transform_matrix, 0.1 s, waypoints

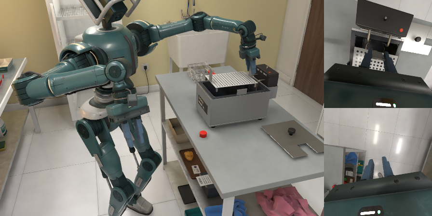R 492 -442 289, 29 -16 -94, -39 -92 4, 24. L 600 352 239, 17 16 -97, 71 -71 0, 32. Base. Camera 920 -959 779, -47 73 -50, 85 52 -3
right matrix: 0.874 -0.387 0.292 0.492 -0.355 -0.921 -0.160 -0.442 0.331 0.036 -0.943 0.289; gripper: 0.024
left matrix: 0.688 0.706 0.166 0.600 0.688 -0.708 0.160 0.352 0.231 0.004 -0.973 0.239; gripper: 0.032
base: 0.000 0.000 0.000

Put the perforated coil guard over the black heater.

right matrix: 0.874 -0.387 0.293 0.492 -0.355 -0.921 -0.160 -0.443 0.331 0.036 -0.943 0.288
left matrix: 0.699 0.696 0.163 0.600 0.680 -0.718 0.152 0.352 0.223 0.005 -0.975 0.209; gripper: 0.000
